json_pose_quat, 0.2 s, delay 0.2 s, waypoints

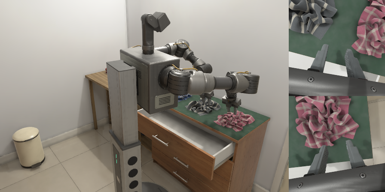R 636 -118 920, 33 8 -94, 25 -97 1, 39. L 585 75 921, 33 9 -94, 26 -96 0, 36. Base. Camera -530 -1049 1670, 42 81 -41, 88 -47 -2
{"right": {"position": [0.636, -0.118, 0.920], "rotation": [0.019, -0.977, -0.127, -0.173], "gripper": 0.039}, "left": {"position": [0.585, 0.075, 0.921], "rotation": [0.022, -0.976, -0.131, -0.174], "gripper": 0.036}, "base": [0.000, 0.000, 0.000]}

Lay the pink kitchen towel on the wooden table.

{"right": {"position": [0.636, -0.120, 0.920], "rotation": [0.023, -0.976, -0.125, -0.174]}, "left": {"position": [0.584, 0.074, 0.921], "rotation": [0.023, -0.975, -0.131, -0.175]}, "base": [0.030, -0.001, -0.079]}
